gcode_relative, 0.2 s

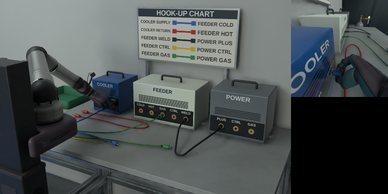R 686 150 880, 59 -6 -81, -9 -100 1, 11, tips 13 34 123, 23 60 125, 7 61 125, -10 42 57, -22 41 52. Base. Camera -831 -997 1547, 82 48 -31, 50 -86 -2

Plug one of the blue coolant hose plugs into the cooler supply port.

G91 G1 X4.3 Y0.8 Z0.8 A0.2 B0.1 C-2.0 S0.0
M100 (ring) -0.3 1.2 -0.6
M100 (little) -0.4 0.9 -0.8
